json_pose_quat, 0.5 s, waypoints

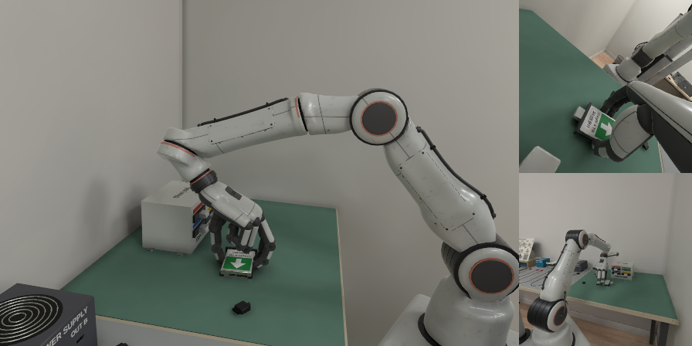R 514 209 824, -2 0 -100, -84 -54 2, 65, tips 20 23 176, 34 109 178, 9 110 178, -15 61 79, -31 59 72. Base. Camera -5 792 1251, 61 -75 -27, -77 -64 6
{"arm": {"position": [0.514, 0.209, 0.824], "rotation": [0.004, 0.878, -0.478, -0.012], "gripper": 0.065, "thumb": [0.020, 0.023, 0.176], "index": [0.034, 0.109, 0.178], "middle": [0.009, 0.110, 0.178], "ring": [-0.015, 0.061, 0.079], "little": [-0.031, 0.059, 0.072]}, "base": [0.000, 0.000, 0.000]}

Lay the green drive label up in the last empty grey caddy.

{"arm": {"position": [0.511, 0.207, 0.823], "rotation": [-0.001, 0.787, -0.616, -0.016], "gripper": 0.050, "thumb": [0.023, 0.036, 0.175], "index": [0.034, 0.103, 0.178], "middle": [0.009, 0.103, 0.177], "little": [-0.030, 0.059, 0.073]}}
